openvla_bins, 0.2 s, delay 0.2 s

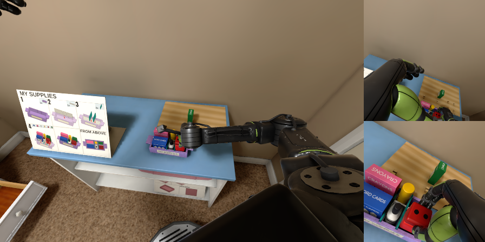R -1 88 676, -18 62 77, 18 -75 64, 35, tips 15 19 124, 23 69 125, 6 69 125, -10 43 56, -22 42 51. L -253 -175 199, 75 25 61, 36 62 -70, 96, tips 15 12 123, 21 -106 124, 4 -106 125, -13 -107 122, -28 -104 102. Base. Head -25 48. Camera 1423, 0 -67 -75

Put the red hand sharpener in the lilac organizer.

128 133 134 128 128 128 54 128 128 128 128 128 128 128 128 128 128 128 128 128 128 128 128 128 128 128 128 128 255 128 128 128 128 128 128 128 128 128 128 128 128 128 128 128 128 128 128 128 128
